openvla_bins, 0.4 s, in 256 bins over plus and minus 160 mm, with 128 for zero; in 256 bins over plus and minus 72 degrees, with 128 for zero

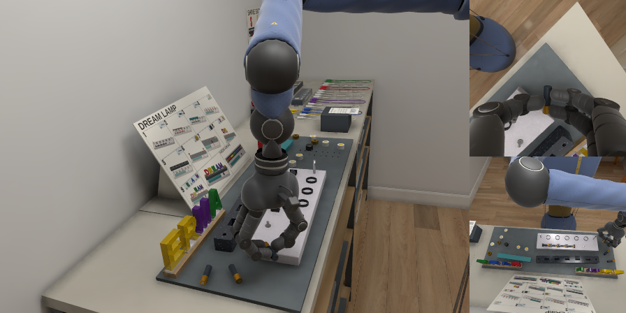R 68 188 733, 1 93 36, -94 14 -32, 6, tips 0 -16 158, 15 13 160, -15 13 160. Base. Camera 1392, -9 -92 -39

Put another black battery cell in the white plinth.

136 69 164 123 71 103 0 128 128 128 128 128 128 128 128 128 128 128 128
